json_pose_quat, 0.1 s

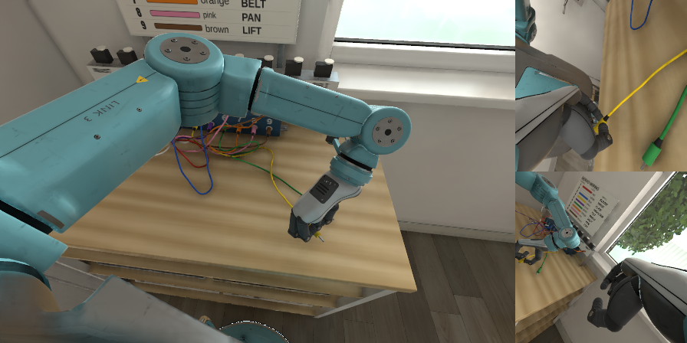R 433 -303 255, 16 23 -96, 76 59 27, 10, tips 17 29 106, 18 65 107, 6 44 74. L 376 -9 34, -16 -22 -96, 80 -61 1, 0, tips 18 -35 106, 19 -56 108, 7 -44 68. Base. Camera 184 28 446, 56 23 -79, 38 -92 0
{"right": {"position": [0.433, -0.303, 0.255], "rotation": [0.022, 0.428, 0.893, 0.140], "gripper": 0.010, "thumb": [0.017, 0.029, 0.106], "index": [0.018, 0.065, 0.107], "middle": [0.006, 0.044, 0.074]}, "left": {"position": [0.376, -0.009, 0.034], "rotation": [0.064, 0.888, 0.439, -0.121], "gripper": 0.000, "thumb": [0.018, -0.035, 0.106], "index": [0.019, -0.056, 0.108], "middle": [0.007, -0.044, 0.068]}, "base": [0.000, 0.000, 0.000]}

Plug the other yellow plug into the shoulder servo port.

{"right": {"gripper": 0.011, "middle": [0.006, 0.044, 0.073]}, "left": {"position": [0.376, -0.009, 0.041], "rotation": [0.063, 0.888, 0.439, -0.123], "thumb": [0.018, -0.040, 0.104], "index": [0.020, -0.052, 0.105], "middle": [0.007, -0.044, 0.066]}}
